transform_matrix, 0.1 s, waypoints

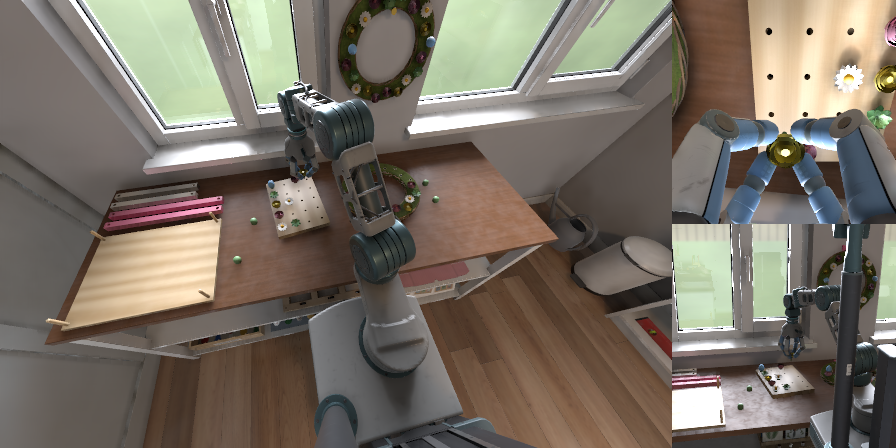R 670 133 900, 1 0 -100, 61 79 1, 26, tips 0 -20 157, 22 0 157, 0 25 157, -23 0 157. Base. Camera 10 148 1490, 56 -12 -82, -21 -98 0
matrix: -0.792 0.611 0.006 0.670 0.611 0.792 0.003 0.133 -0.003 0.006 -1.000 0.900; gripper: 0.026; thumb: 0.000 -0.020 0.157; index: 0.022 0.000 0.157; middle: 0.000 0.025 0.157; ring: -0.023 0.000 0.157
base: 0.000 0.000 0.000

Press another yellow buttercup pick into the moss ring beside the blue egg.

matrix: -0.791 0.611 -0.004 0.672 0.611 0.791 -0.002 0.078 0.002 -0.005 -1.000 0.901; gripper: 0.012; thumb: 0.000 0.002 0.145; index: -0.012 0.000 0.135; middle: 0.000 -0.009 0.136; ring: 0.010 0.000 0.136
